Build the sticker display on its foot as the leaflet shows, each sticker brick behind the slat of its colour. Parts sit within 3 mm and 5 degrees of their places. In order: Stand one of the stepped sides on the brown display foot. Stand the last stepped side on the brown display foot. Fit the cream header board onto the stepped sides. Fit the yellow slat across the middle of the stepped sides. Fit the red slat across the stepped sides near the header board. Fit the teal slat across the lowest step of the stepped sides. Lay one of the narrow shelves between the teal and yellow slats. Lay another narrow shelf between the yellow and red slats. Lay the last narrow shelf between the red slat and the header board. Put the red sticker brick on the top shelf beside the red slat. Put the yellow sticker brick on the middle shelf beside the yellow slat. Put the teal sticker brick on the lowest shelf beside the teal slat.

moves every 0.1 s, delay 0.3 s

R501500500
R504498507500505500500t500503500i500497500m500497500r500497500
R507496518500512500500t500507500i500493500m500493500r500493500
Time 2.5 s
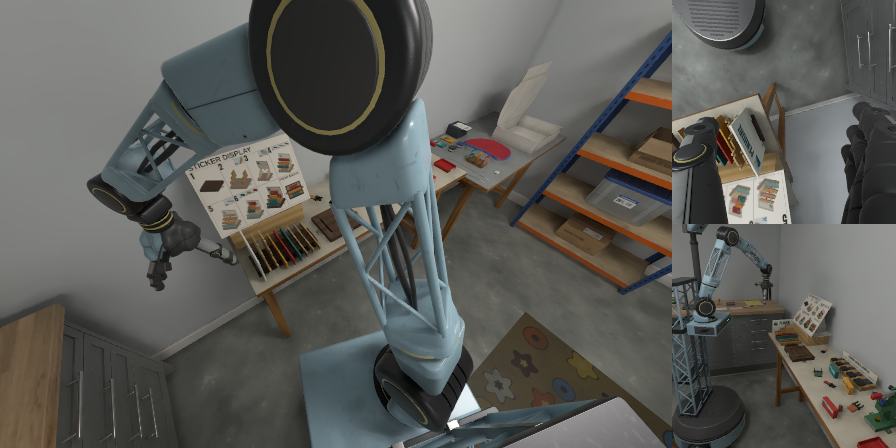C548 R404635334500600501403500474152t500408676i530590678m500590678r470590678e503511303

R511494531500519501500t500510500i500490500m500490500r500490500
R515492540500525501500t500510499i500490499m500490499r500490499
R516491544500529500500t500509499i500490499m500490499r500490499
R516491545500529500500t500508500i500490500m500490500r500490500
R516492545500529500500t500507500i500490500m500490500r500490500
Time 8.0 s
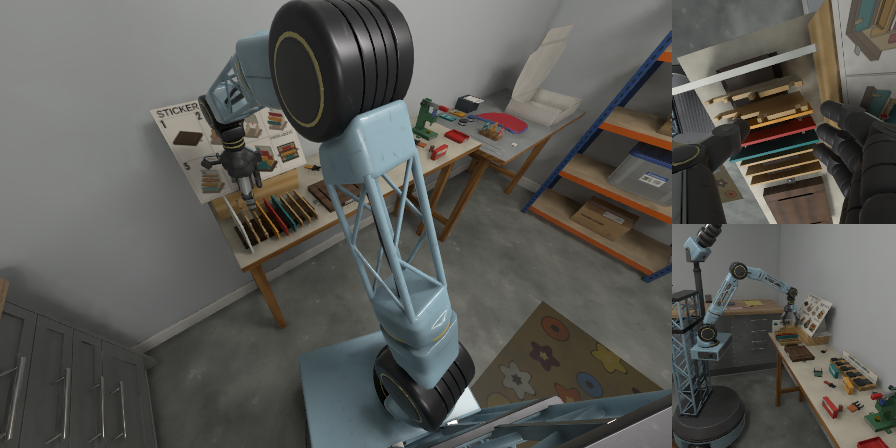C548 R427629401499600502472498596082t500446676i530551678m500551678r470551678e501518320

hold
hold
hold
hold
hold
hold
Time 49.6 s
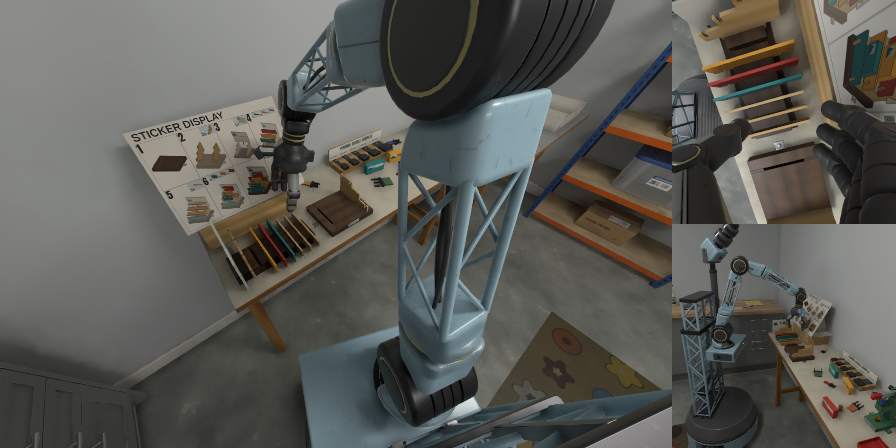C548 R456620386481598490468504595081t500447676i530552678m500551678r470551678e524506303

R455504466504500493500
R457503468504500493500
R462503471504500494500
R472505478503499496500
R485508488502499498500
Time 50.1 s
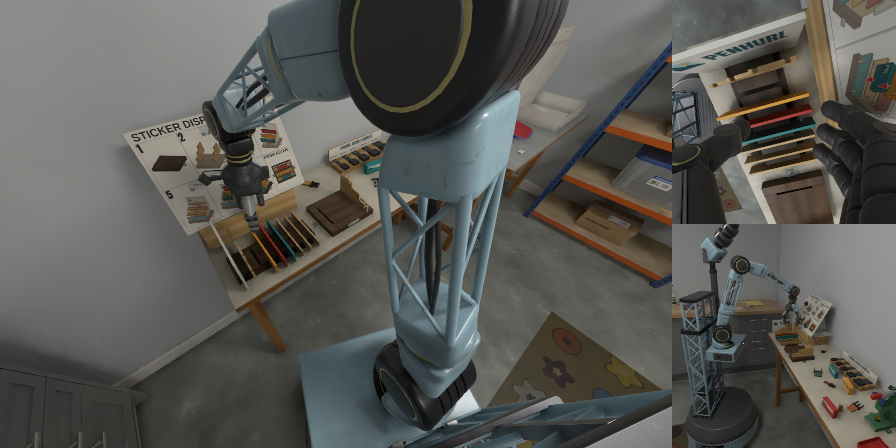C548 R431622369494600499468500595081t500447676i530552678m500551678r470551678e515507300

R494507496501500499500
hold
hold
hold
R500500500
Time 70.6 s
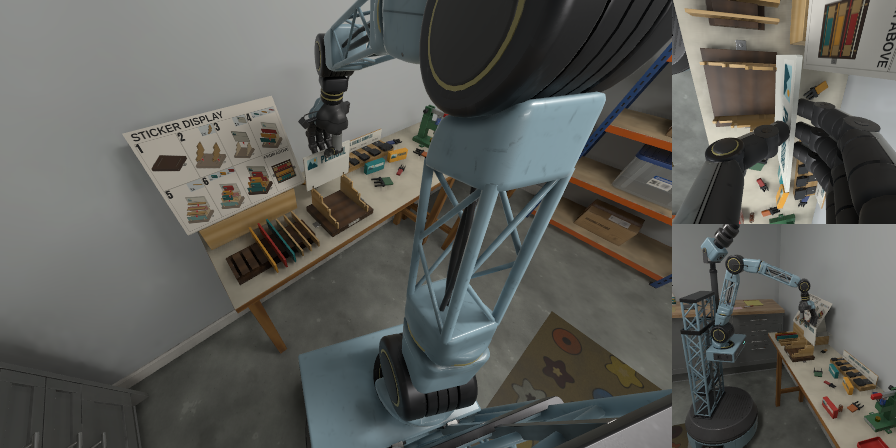C548 R492600421490598519441479578002t500495673i530520679m500520679r470520678e532505302

R500505500
R500506500
R500506500499500500500
R500499500500500500500
hold
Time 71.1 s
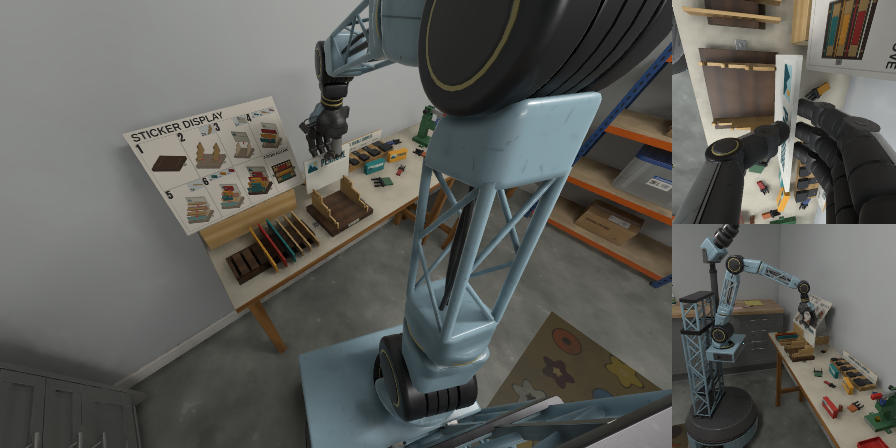C548 R492603421490598519441479578002t500495673i530520679m500520679r470520678e532505303

hold
hold
hold
hold
R500494499499500500500
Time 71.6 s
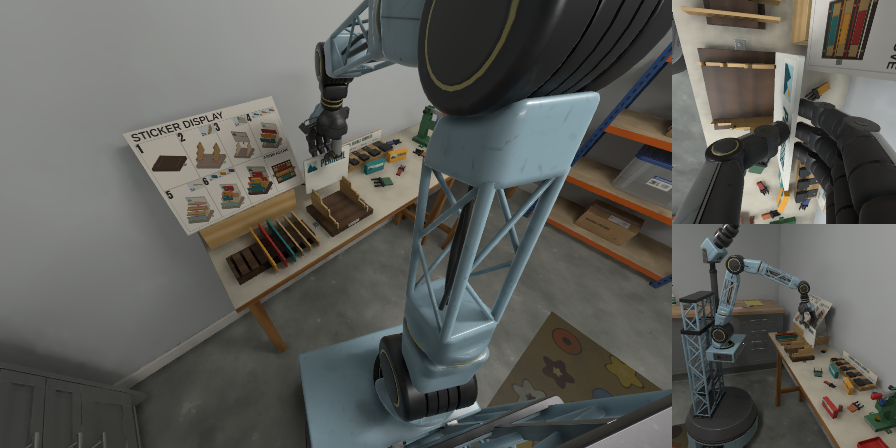C548 R492603421490598519441479578002t500495673i530520679m500520679r470520678e532505303

R500489499
R498487498502499498500
R497488497503498497500
R497493497502498497500
R499497499
hold
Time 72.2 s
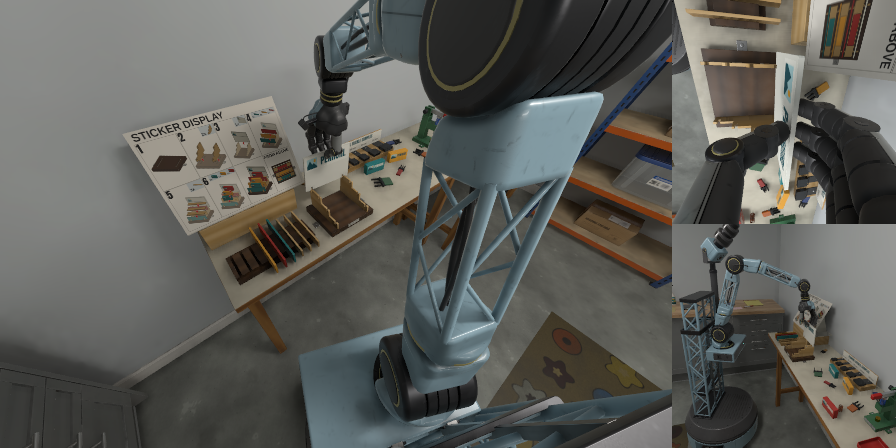C548 R491599421492598520440479577002t500495673i530520679m500520679r470520678e532505300

R500499500
hold
hold
hold
hold
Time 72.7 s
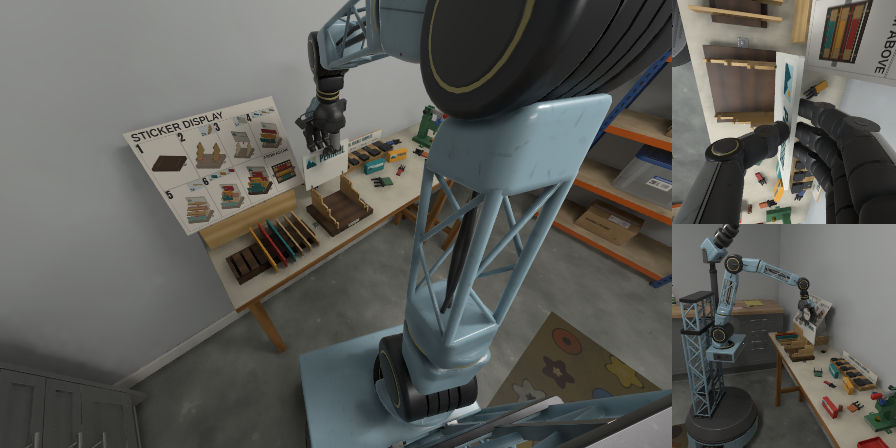C548 R491598420493598520439480576002t500495673i530520679m500520679r470520678e532505300

R500501500
R500503500
R500505500
R500505500
R500505500
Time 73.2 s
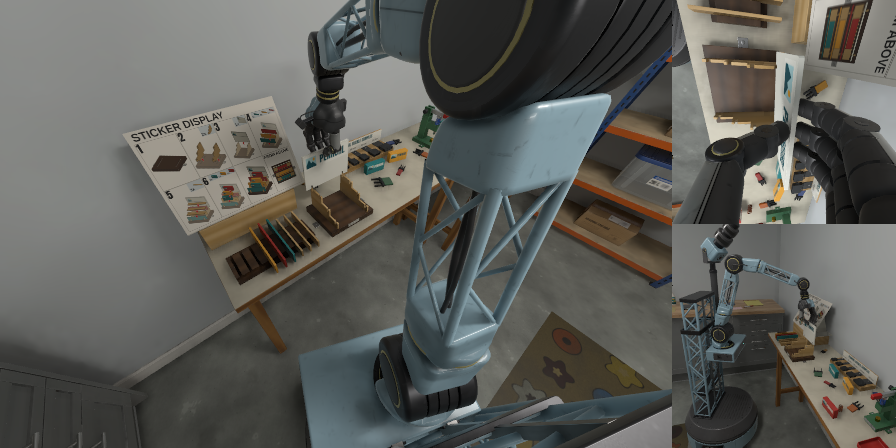C548 R491598420493598520439480576002t500495673i530520679m500520679r470520678e532505300

R500505500
R500505500
R501505499
R501506499
R500506500
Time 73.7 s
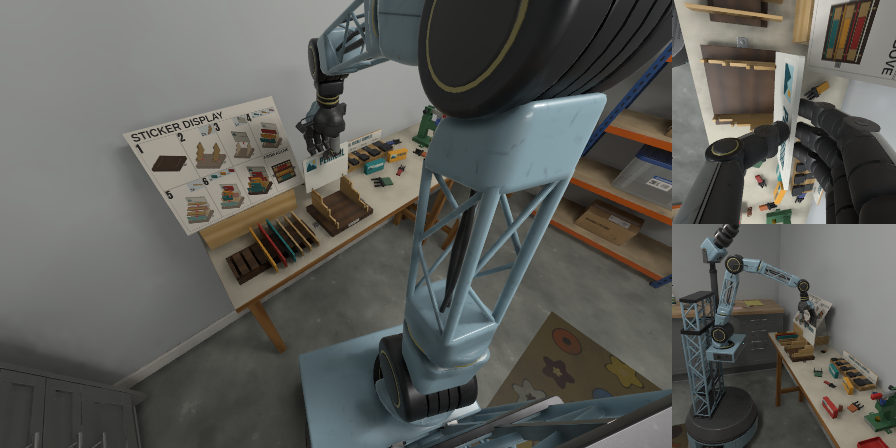C548 R491601420493598520439480576002t500495673i530520679m500520679r470520678e532505301

R500505500
R500499500
hold
hold
R500500500
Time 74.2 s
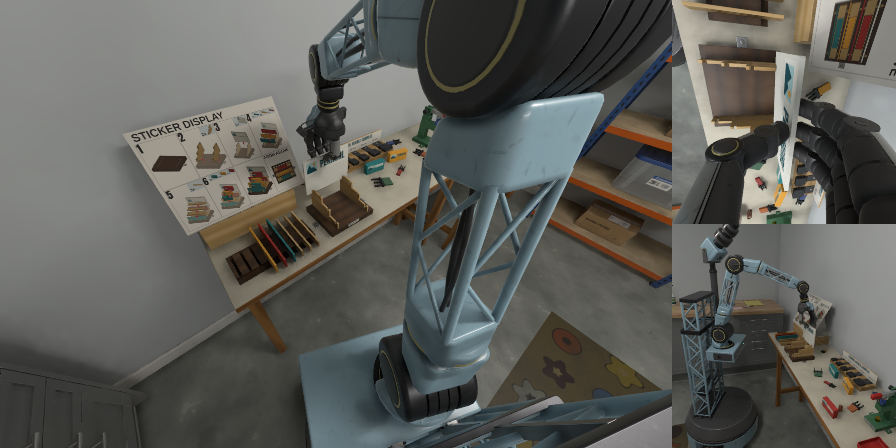C548 R491603420493598521439480576002t500495673i530520679m500520679r470520678e532505301

hold
hold
R500494500
R500488500
R502488500501501500500
R503491500
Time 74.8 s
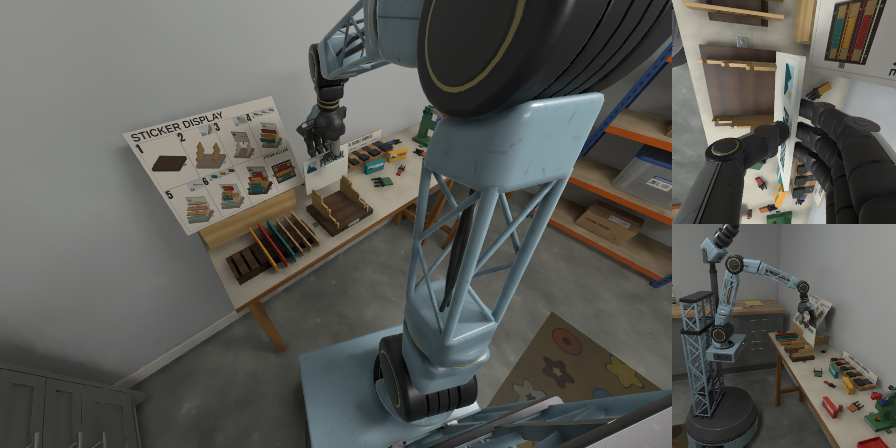C548 R491603420493598520439480576002t500495673i530520679m500520679r470520678e532505301

R503495501
R501498501
hold
hold
hold
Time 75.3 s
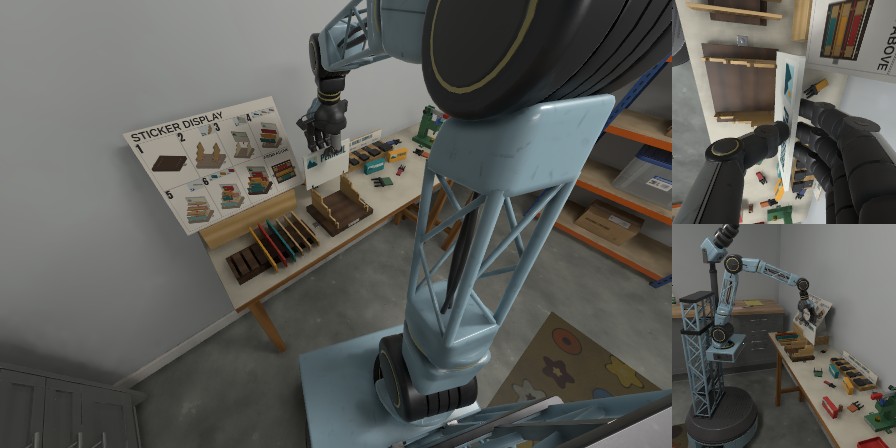C548 R492598420493597521439479577002t500495673i530520679m500520679r470520678e532505300

R500502500
R500504499
R500505499
R501505500
R501505500
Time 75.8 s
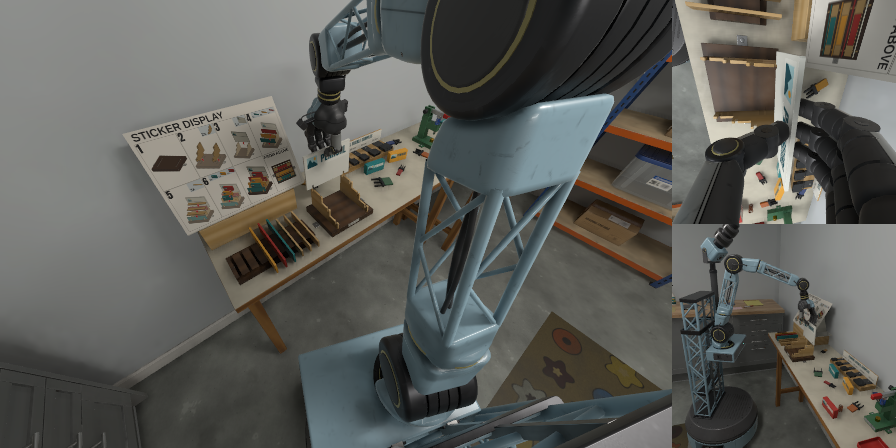C548 R492599420494598521439479577002t500495673i530520679m500520679r470520678e532505300

R500505500
R500505499
R500506500
R500505500
R500505500
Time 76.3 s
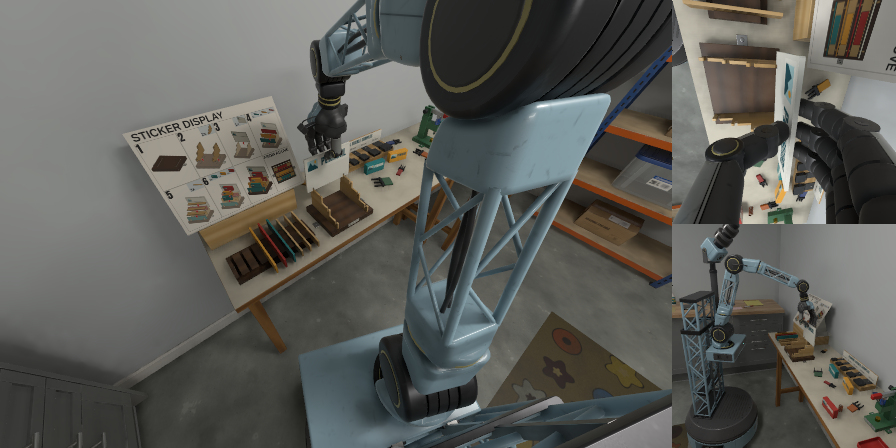C548 R492602420494598521439479577002t500495673i530520679m500520679r470520678e532505301

R500505500
R500506500
R500506500
R500505499
hold
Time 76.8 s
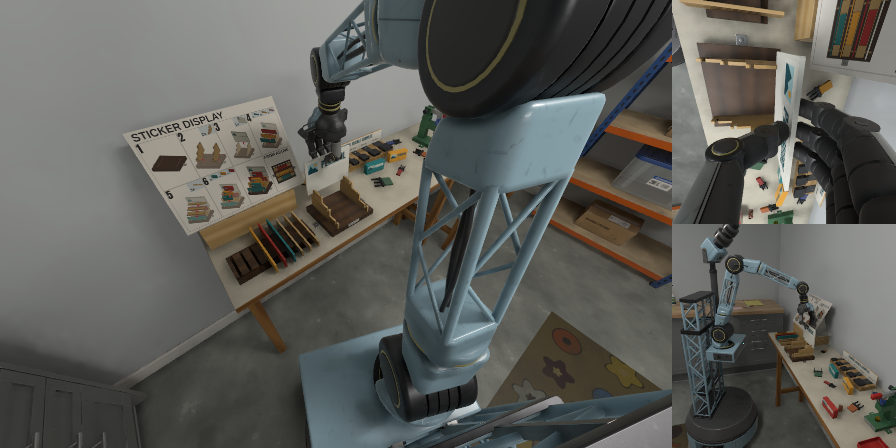C548 R492605421493597521439479577002t500495673i530520679m500520679r470520678e532505301

R500501500
R500500500
hold
hold
hold
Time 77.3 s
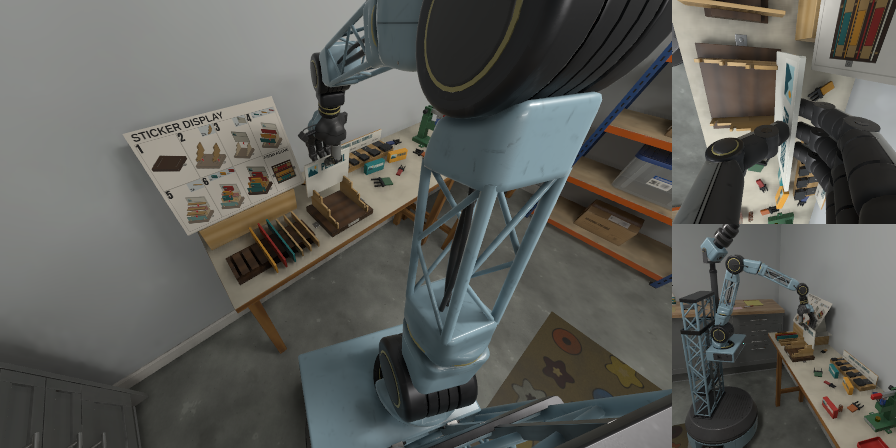C548 R492607420493597521439479577002t500495673i530520679m500520679r470520678e532505302

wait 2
Rt500496499i500503499m500503499r500503499
Rt500497499
hold
Rt500498499i500504500m500505500r500504500
Rt500501500i500504500r500505500
Rm500505501
Ri500503500m500505501r500505501
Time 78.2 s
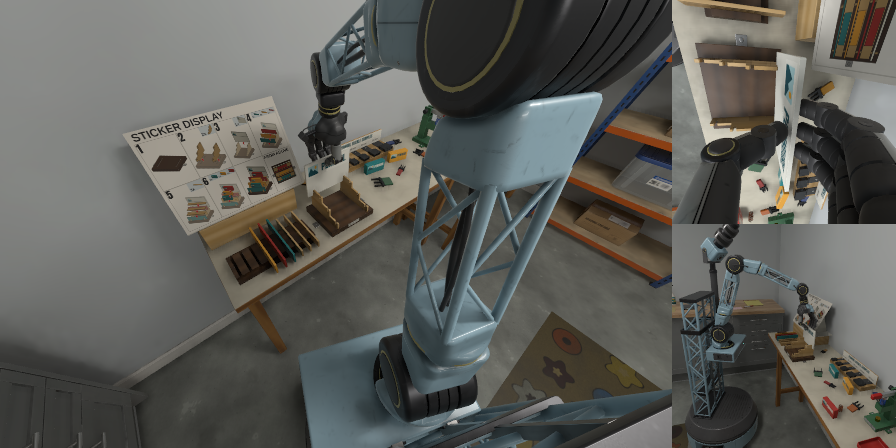C548 R492607420494597521439479577008t500492672i530523678m500524678r470523677e532505302

Ri500504500m500504500r500504501
hold
Ri500503500
hold
hold
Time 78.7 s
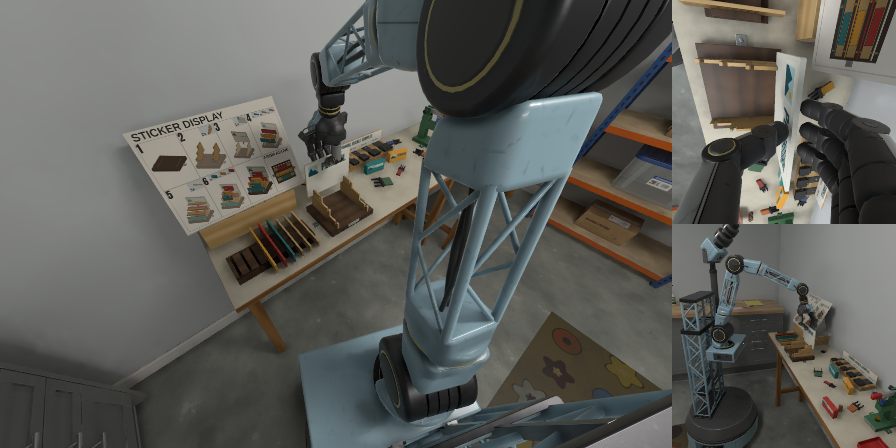C548 R492607420494597521439479577013t500494672i530529678m500530678r470530678e532505302

R501485500
R500470499500501500500
R499463494500503500500
R496467489501506501500
R492481479501511501500
R489496471501516501500
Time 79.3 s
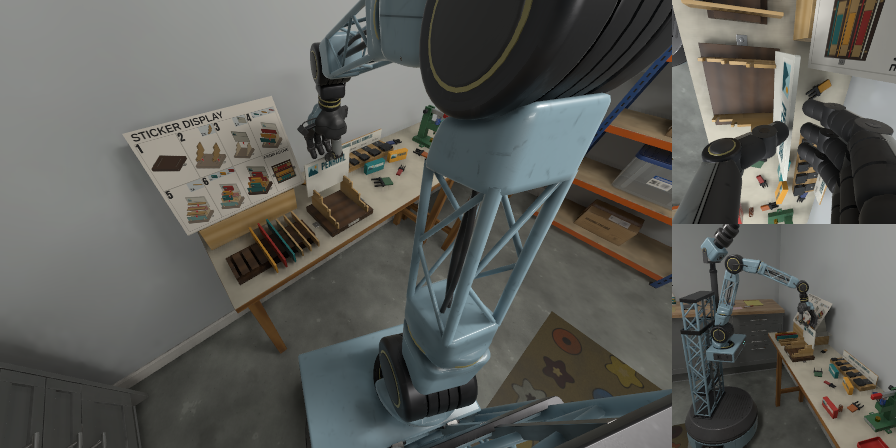C548 R492598420494597522440479578014t500494672i530530679m500531678r470530678e532504298

R488507472500515501500
R489512476500513501500
R484519473501517501500
R477524467501521502500
R473526467502522502500
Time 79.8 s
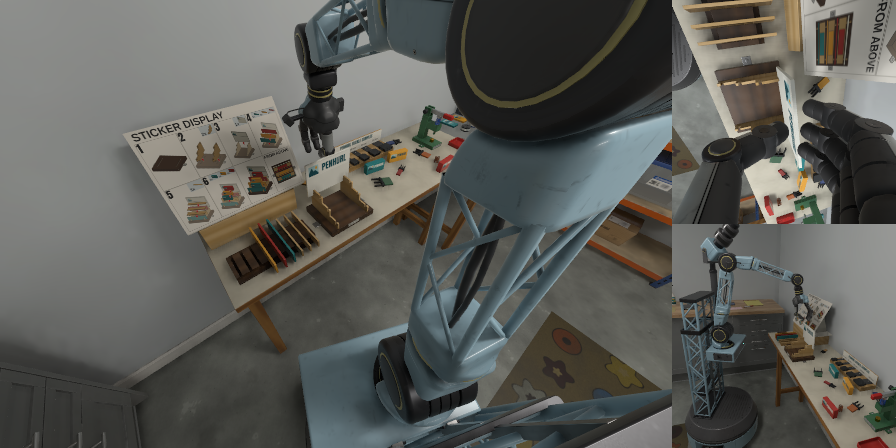C548 R487593408497597524460476589014t500494672i530530679m500531678r470530678e533502287

R471526472502522501500
R469526474501522501500
R467526476501522501500
R467526477502521501500
R466526477502521501500
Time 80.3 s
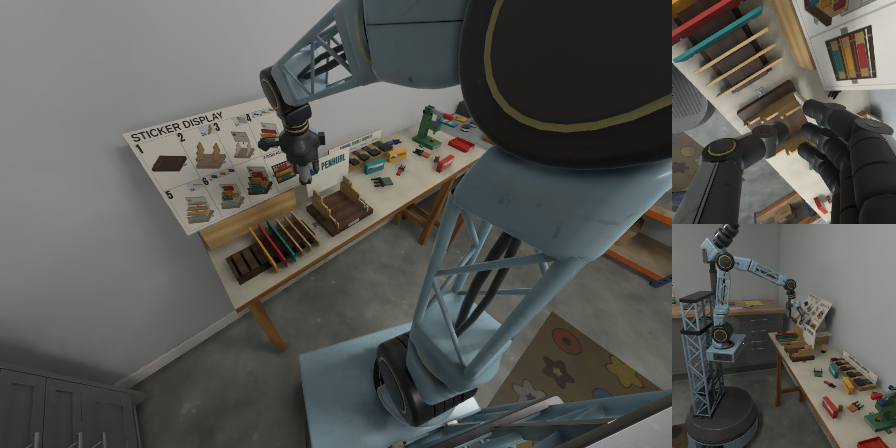C548 R473607392504596527498473596014t500494672i530530679m500531678r470530678e531502284

R466526477502522501500
R465528476503522501500
R464529475503523501500
R463529474502524500500
R462529475502524500500
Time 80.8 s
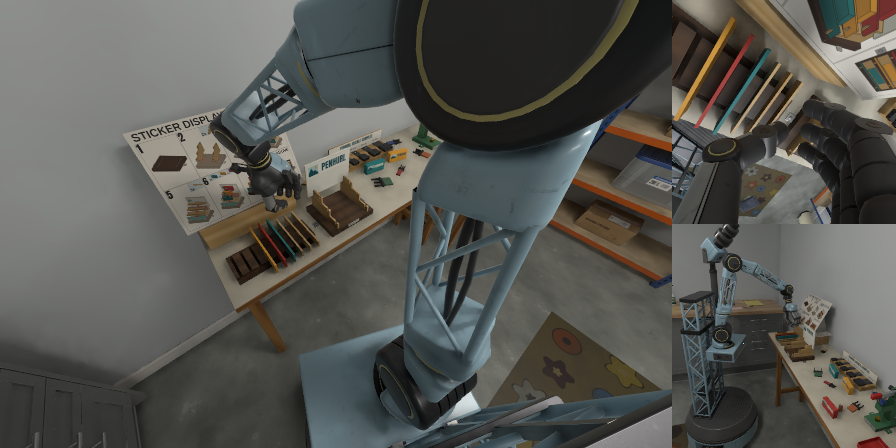C548 R455621379514595527537469588014t500494672i530530679m500531678r470530678e521504293

R465528477502522500500
R471524480502519500500e470514521
R482519487501513500500e481511518
R491514494501506500500e491508514
R497507497500502500500
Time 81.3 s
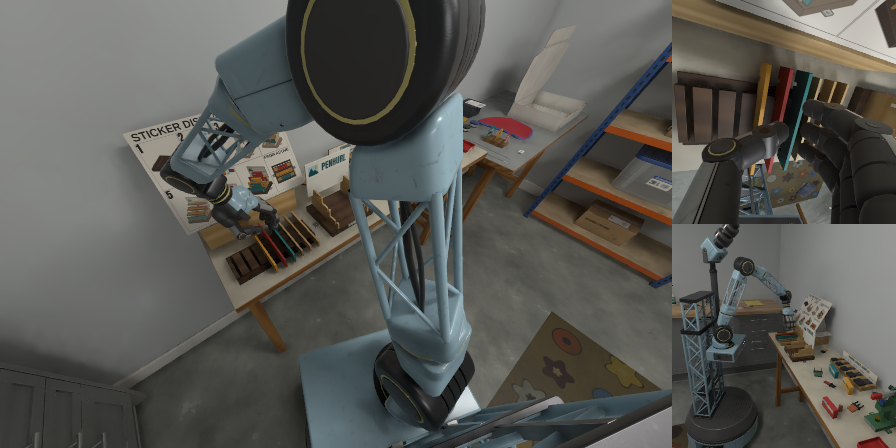C548 R436636366525594523569465563014t500494672i530530679m500531678r470530678e503511306

hold
hold
hold
hold
R502503501500500501500
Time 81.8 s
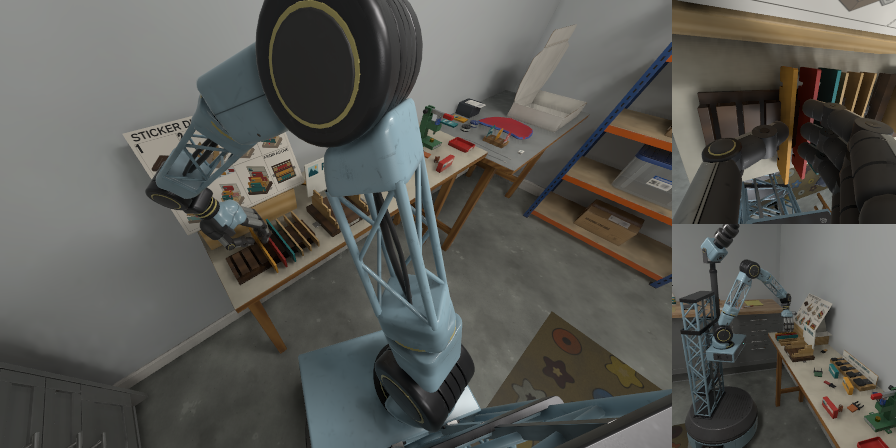C548 R432641363528593522575464556014t500494672i530530679m500531678r470530678e500514309

R503506501499500502500
R502509501
R501511500
R500511500
R500508500
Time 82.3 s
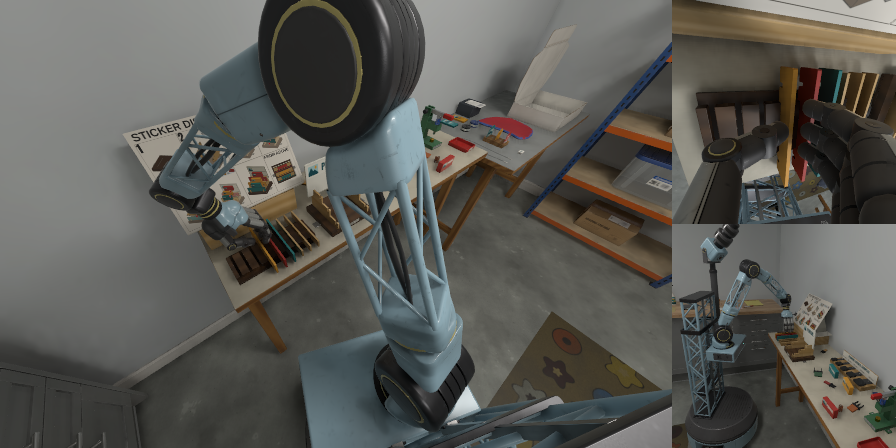C548 R432643364526594521575466557014t500494672i530530679m500531678r470530678e501514310

R500504500
R500502500
hold
hold
hold
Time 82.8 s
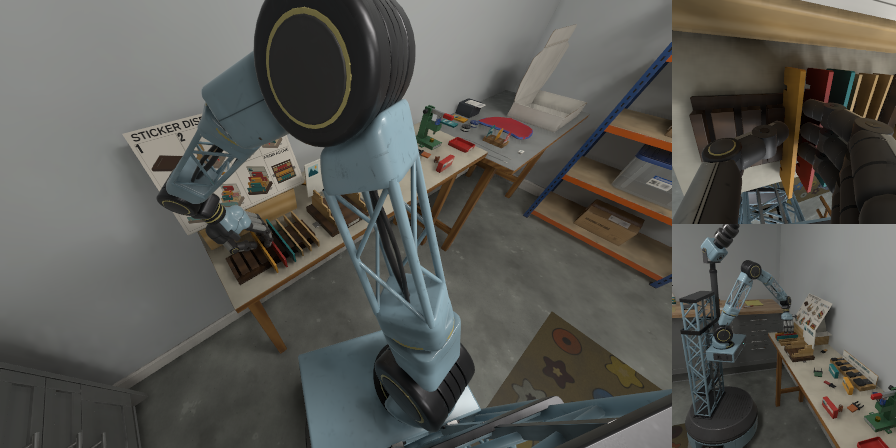C548 R432647364526594521575466557014t500494672i530530679m500531678r470530678e499515311

Rt500508496i500498501m500498501r500498501
hold
hold
Rt500504498i500496500m500497500r500497500
Rm500497500r500496500
Ri500496500m500497500
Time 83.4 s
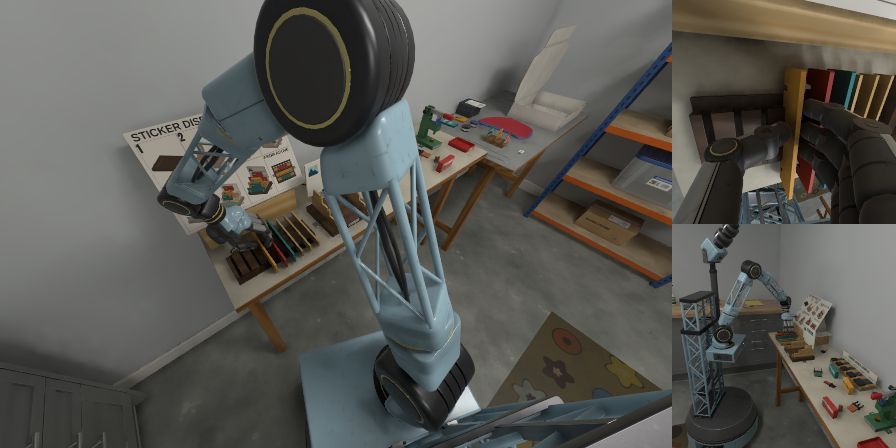C548 R432648364526594521575466557007t500499670i530529679m500529679r470529679e499515311

Ri500496499m500497500r500496499
Rt500502499i500495499m500496500r500495499
hold
Rm500496499
Rt500503498i500496499m500495498
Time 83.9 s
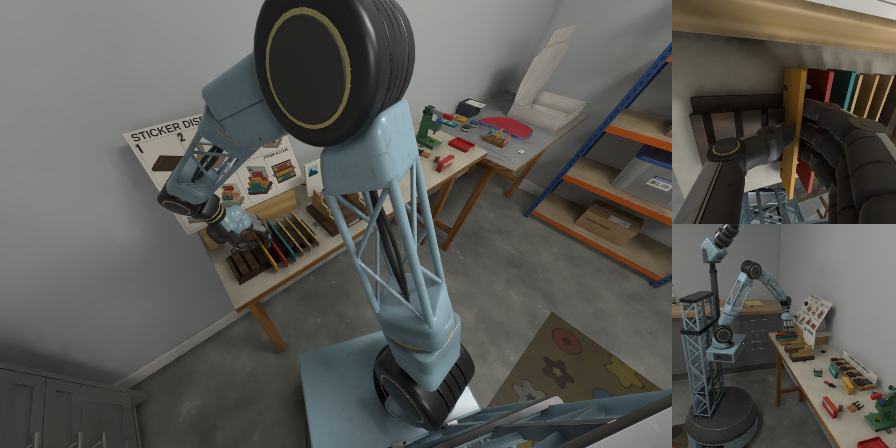C548 R432648364526594521575466557001t500501669i530525679m500525679r470525679e499515311

hold
R500498500t500504498m500495499
R500486500
R501473501500499500500
R507464502500496500500
R516464504500491499500
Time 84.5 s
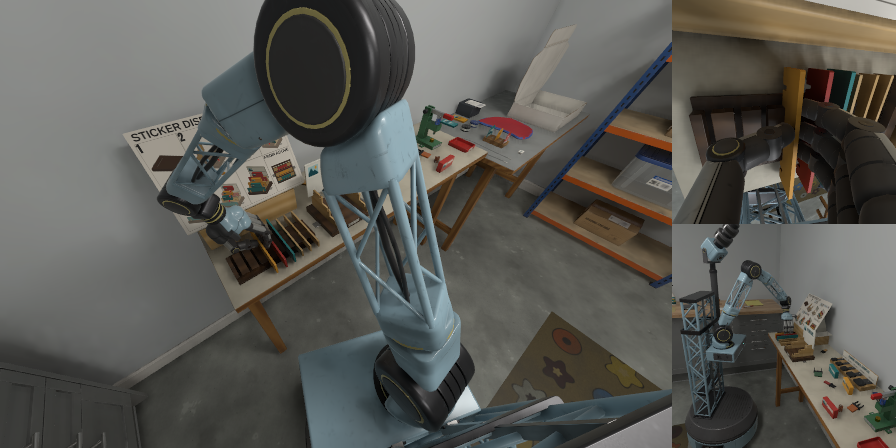C548 R432647364526594521575466557000t500501669i530524679m500524679r470524679e500514310

R531472509501483499500
R543483513501477499500
R550491515500473499500
R551494515501472499500
R548496514501473499500
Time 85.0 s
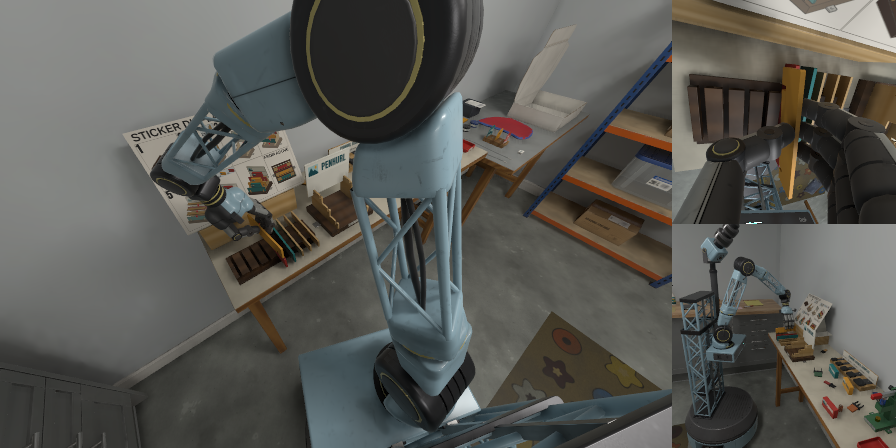C548 R442631367522594527563465570000t500501669i530524679m500524679r470524679e515506298

R545496513501475499500
R541497513501477499500
R538497512501479500500
R536497511501480500500
R533498511501481499500
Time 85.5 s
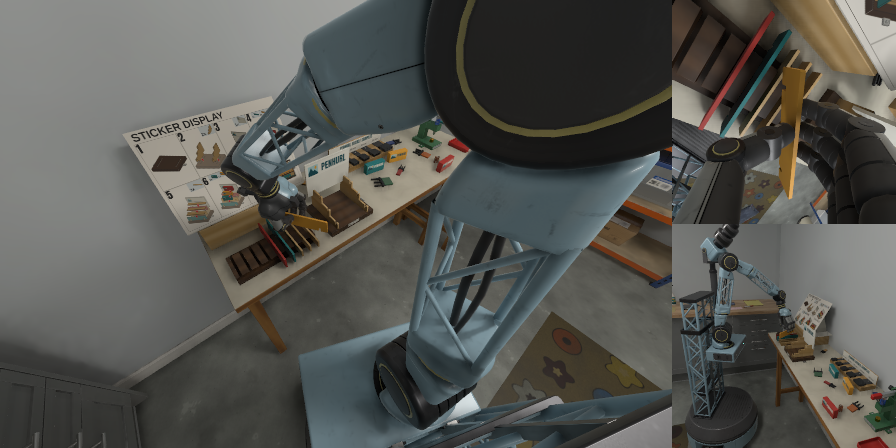C548 R468628375508593536521463591000t500501669i530524679m500524679r470524679e531502280

R529498511501483499500
R526498512501484500500
R526497513501484500500
R524498515501485499500
R521499518501485499500
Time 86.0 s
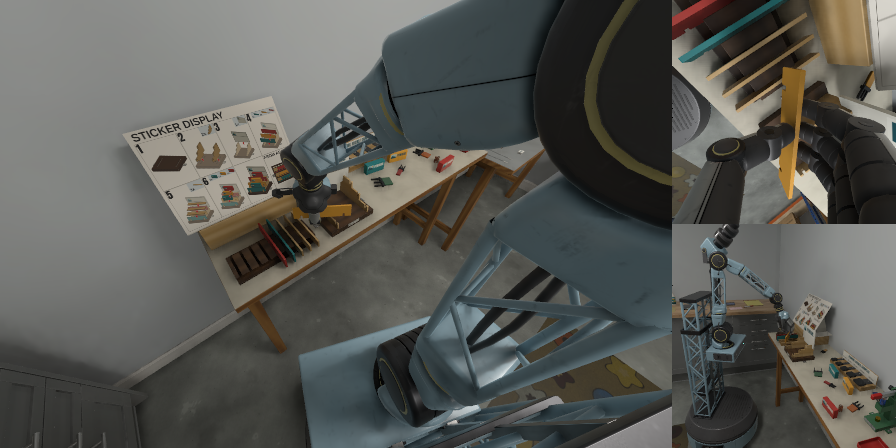C548 R485627381495592538488462592000t500501669i530524679m500524679r470524679e538501270

R520498519501485500500
R519498520501485500500
R518498521501484500500
R517499523501484500500
R515501520501487500500
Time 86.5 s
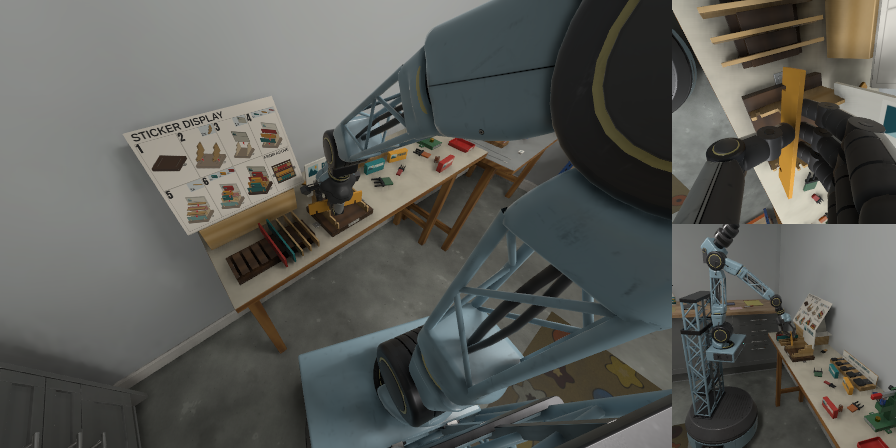C548 R497626390484592536463460584000t500501669i530524679m500524679r470524679e539501273

R509506513501492500500
R504507506501496500500
R502504502
hold
hold
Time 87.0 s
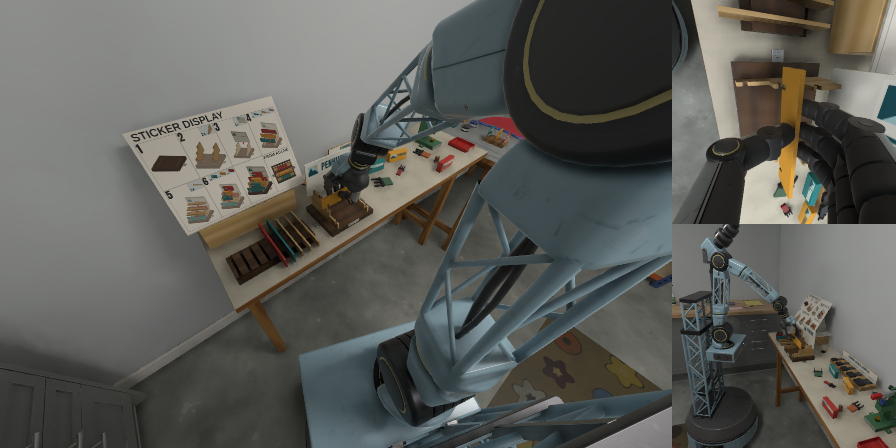C548 R504627399476591533445459573000t500501669i530524679m500524679r470524679e537501281

hold
R499501500499500499500
R499503500497500499500
R499505501
R500506500
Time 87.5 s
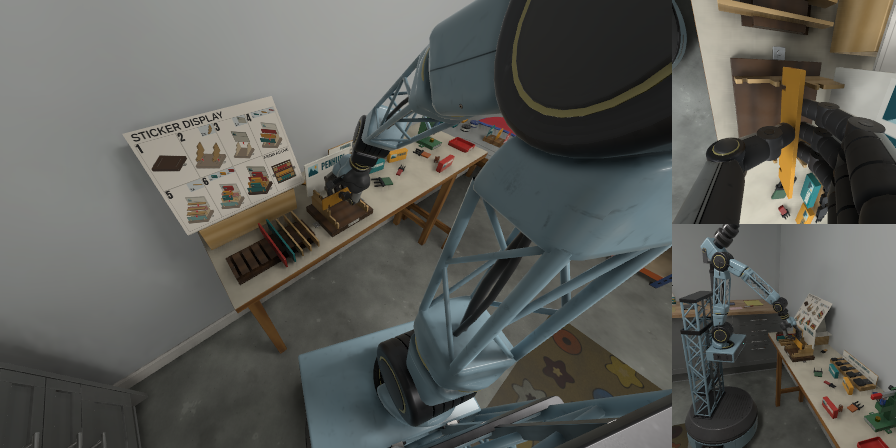C548 R504628399477592533444460573000t500501669i530524679m500524679r470524679e537502282

R500505499
R500505499
R500506500
R500506500
R500505500
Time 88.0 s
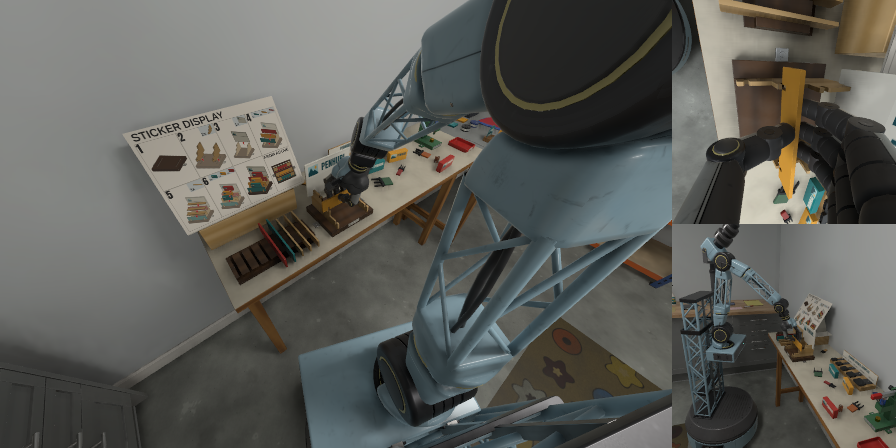C548 R504631399477592531444462574000t500501669i530524679m500524679r470524679e536502284

R500505500
R500505500
R500506500
R500506500
R500505500
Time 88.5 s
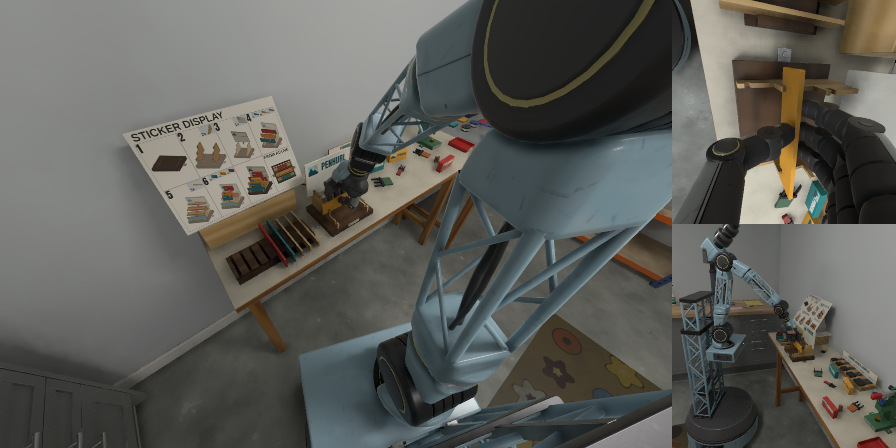C548 R504634399477592531444462574000t500501669i530524679m500524679r470524679e536502286

R500503500
hold
hold
Rt500494503i500503500m500503500r500503500
Rt500492504i500502499m500502499
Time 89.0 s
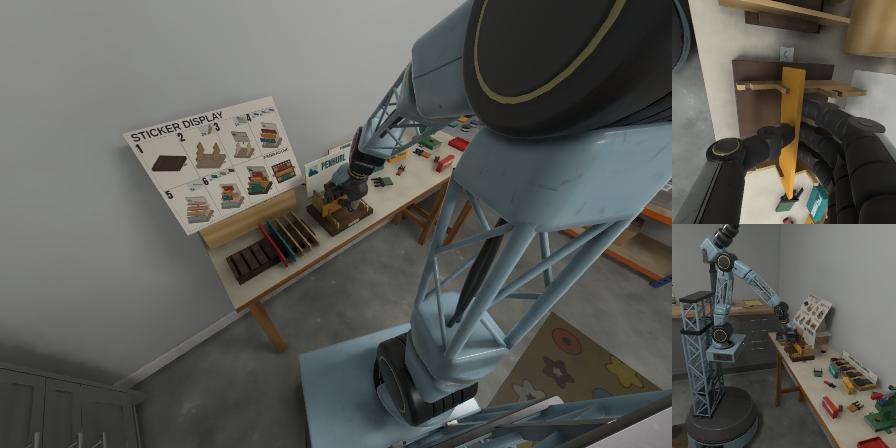C548 R504636400477592531444462574000t500501669i530524679m500524679r470524679e535502288

hold
Rt500493504i500503500m500503500r500503500
Rt500497502i500504500m500504500
Rr500502499
Rt500501500i500503500m500503500r500502500
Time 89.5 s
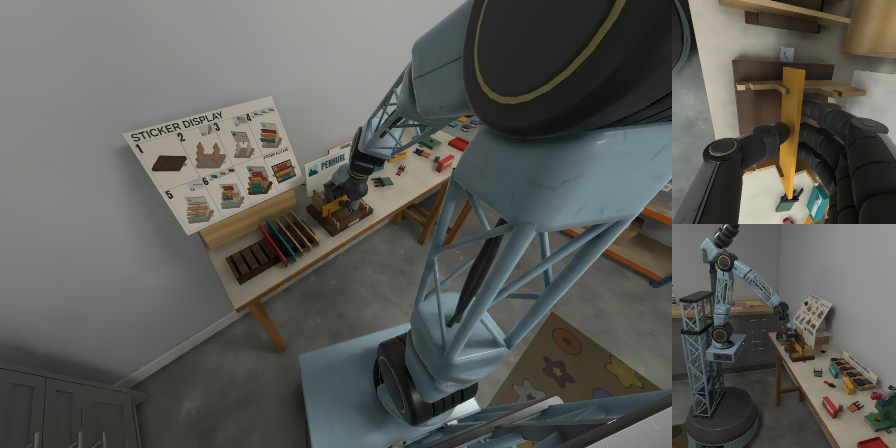C548 R504636400477592531444462574009t500493673i530526678m500526678r470527679e535502288

Rt500501499r500502499
hold
Rt500501499
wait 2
R500486499
R498472497500502500500
R490469493500508500500
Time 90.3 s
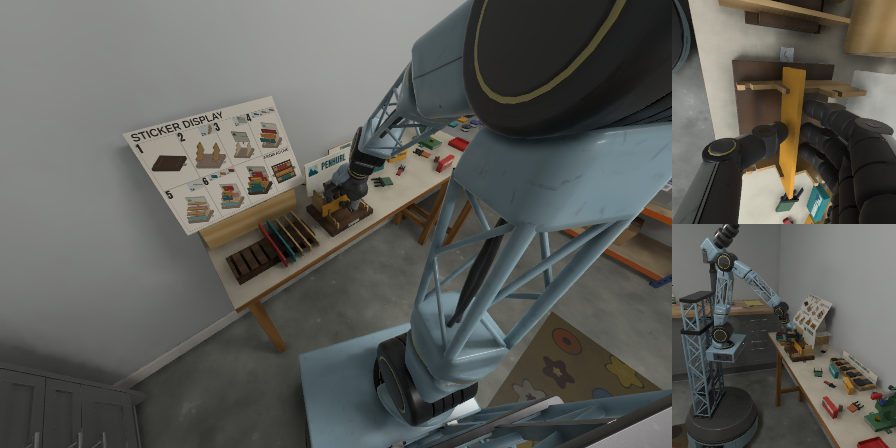C548 R504636400477592531444462574014t500493673i530530679m500530679r470531678e535502288

R482475492499512500500
R477486490499514499500
R477497489500516499500
R475503488500516500500
R476505488499516500500
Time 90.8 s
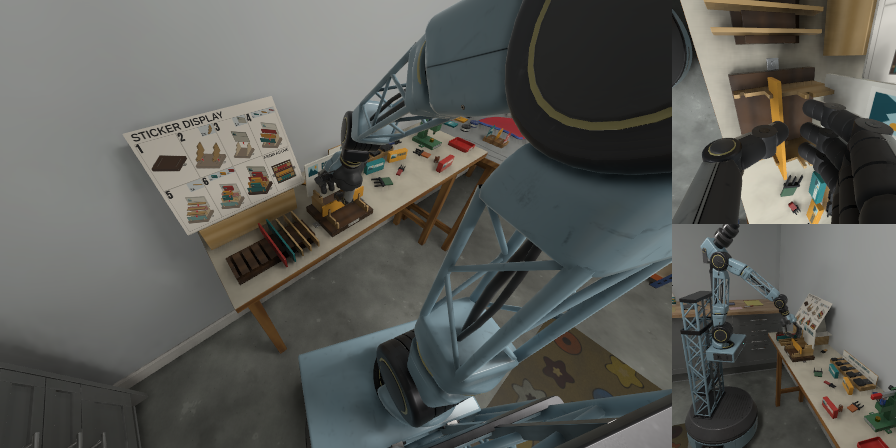C548 R497623396483593533456462582014t500493673i530530679m500530679r470531678e538501278

R476506488499517500500
R475507489500517500500
R475507488500516500500
R475507488499516501500
R474508488499518501500
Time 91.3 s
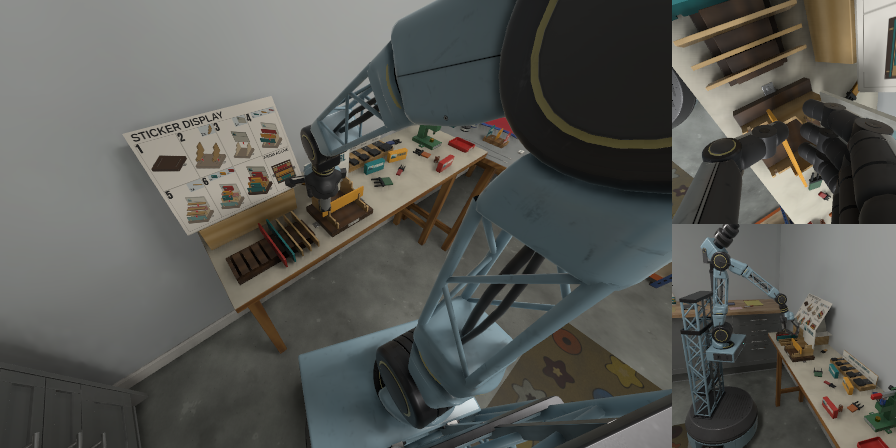C548 R484626390494593537484463591014t500493673i530530679m500530679r470531678e535501278

R472508487499520500500
R471509486499520500500
R469509486500521500500
R466510484500523500500
R462511483499526500500
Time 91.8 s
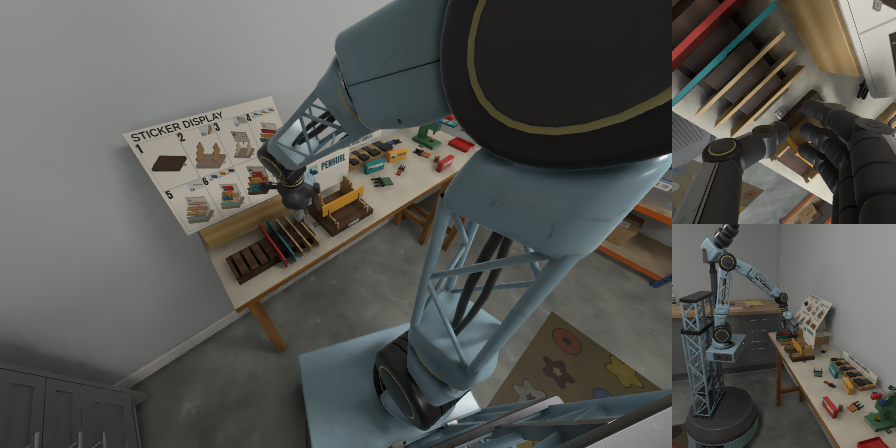C548 R470630383506593535516464592014t500493673i530530679m500530679r470531678e528502285

R459512481499528501500
R457513481499529501500
R460512482500527501500e467514528
R466511485500523500500e473513525
R479510490499515501500e482510519
